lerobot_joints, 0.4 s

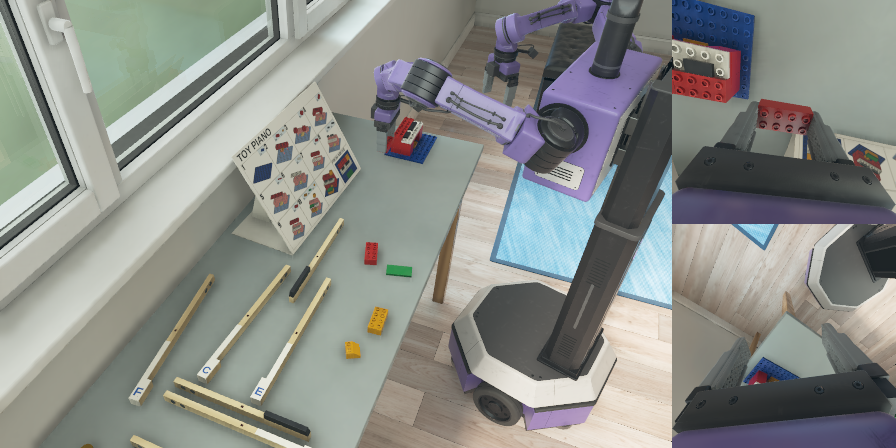R joints 111 64 76 134 -47 -106 40, 367 -196 901, 0 0 -100, -88 48 0, 94. L joints 114 20 48 83 -40 -75 84, 560 122 824, 0 1 -100, -27 96 1, 62. Torso joints 659. Base. Camera -211 1339 1763, 47 -59 -66, -79 -61 -1
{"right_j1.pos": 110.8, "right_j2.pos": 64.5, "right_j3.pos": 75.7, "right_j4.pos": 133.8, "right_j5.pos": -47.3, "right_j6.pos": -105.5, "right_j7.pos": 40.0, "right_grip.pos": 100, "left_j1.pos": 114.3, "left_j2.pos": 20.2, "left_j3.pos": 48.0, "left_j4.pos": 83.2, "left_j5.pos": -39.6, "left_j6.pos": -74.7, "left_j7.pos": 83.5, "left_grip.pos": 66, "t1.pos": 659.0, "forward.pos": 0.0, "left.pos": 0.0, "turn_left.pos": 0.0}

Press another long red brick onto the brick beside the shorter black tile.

{"right_j1.pos": 110.7, "right_j2.pos": 64.4, "right_j3.pos": 75.6, "right_j4.pos": 133.8, "right_j5.pos": -47.4, "right_j6.pos": -105.4, "right_j7.pos": 39.9, "right_grip.pos": 100, "left_j1.pos": 109.5, "left_j2.pos": 3.8, "left_j3.pos": 52.1, "left_j4.pos": 66.6, "left_j5.pos": -32.7, "left_j6.pos": -79.8, "left_j7.pos": 85.9, "left_grip.pos": 56, "t1.pos": 659.7, "forward.pos": 0.0, "left.pos": 0.0, "turn_left.pos": 0.0}
